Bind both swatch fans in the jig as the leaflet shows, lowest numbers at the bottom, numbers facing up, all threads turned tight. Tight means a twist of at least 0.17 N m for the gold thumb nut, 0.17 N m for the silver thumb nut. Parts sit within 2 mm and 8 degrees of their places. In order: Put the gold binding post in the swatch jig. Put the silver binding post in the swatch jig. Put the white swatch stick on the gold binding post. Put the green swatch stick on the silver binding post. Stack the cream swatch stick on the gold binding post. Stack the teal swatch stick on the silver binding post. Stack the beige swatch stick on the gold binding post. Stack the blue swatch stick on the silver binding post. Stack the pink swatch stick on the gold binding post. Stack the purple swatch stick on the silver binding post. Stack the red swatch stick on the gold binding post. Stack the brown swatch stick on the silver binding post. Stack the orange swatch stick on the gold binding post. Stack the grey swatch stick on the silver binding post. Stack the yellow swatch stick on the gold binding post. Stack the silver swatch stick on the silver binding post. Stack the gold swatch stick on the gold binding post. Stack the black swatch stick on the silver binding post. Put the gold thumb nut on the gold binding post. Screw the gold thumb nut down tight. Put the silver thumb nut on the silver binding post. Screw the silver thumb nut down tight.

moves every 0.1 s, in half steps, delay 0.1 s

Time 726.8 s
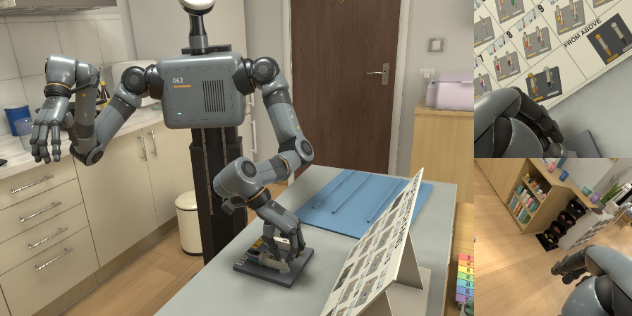C520 R383566478500600500490500401096t517487622i529606623m506607625r482607621e365591551 L518633439500600500409500541013t517468623i525438625m506437624r487460561e541599526

L499502502500530500500r500499497
L499502502500536500500
L499502502500538500500
L499500502500540500500r500499499
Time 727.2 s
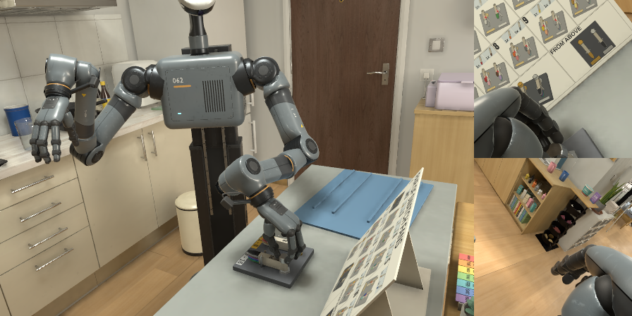C520 R383566478500600500490500401096t517487622i529606623m506607625r482607621e365591551 L518633439501600500419500559013t517468623i525438625m506437624r487459558e545599529

L499500502500540500500
L499502502499538502500
L499502502499536502500r500499499e537488516
L499500502500522500500
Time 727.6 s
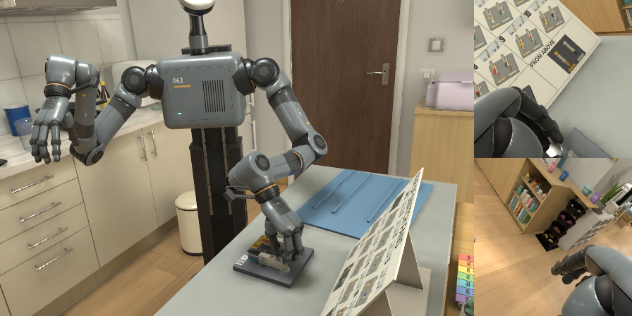C520 R383566478500600500490500401096t517487622i529606623m506607625r482607621e365591551 L518633440500600500437500578013t517468623i525438625m506437624r487458557e553599533

hold
hold
hold
Lt503475490i499514495m500514494
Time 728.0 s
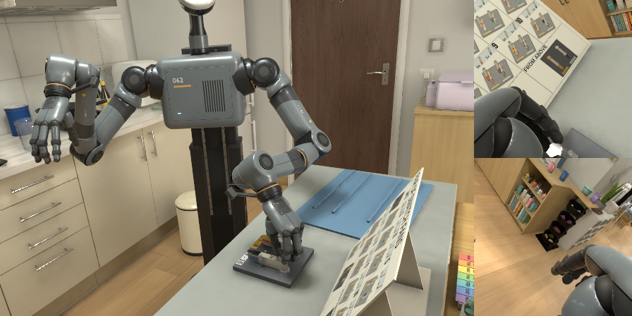C520 R383566478500600500490500401096t517487622i529606623m506607625r482607621e365591551 L518633440500600500445500583013t517468623i525438625m506437624r486457556e556597534

Lt501491497i500505498m500505498
R500500500 Lt500501500i500499500m500499500
L498502499t500501500i500499500m500499500
Lt500502500i500499500m500499500
Lt500502500i500498500m500498500
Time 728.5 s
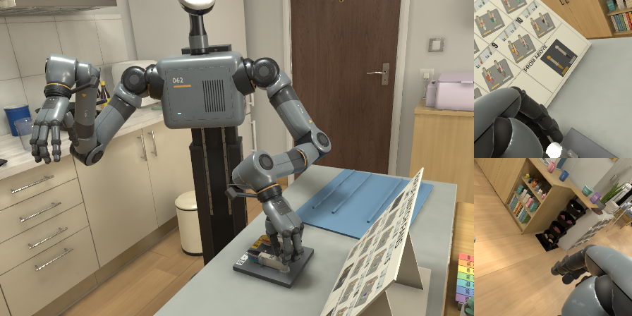C520 R383566478500600500490500401096t517487622i529606623m506607625r482607621e365591551 L518633440500600500445500583018t517470623i525436625m506435625r486457556e556597534

Lt500506500i500495500m500495500r500501502
L500500500t500511500i501489499m500489499r500501505
Li501491500m500490500r500501505
Lt500506501m500495500r500501506
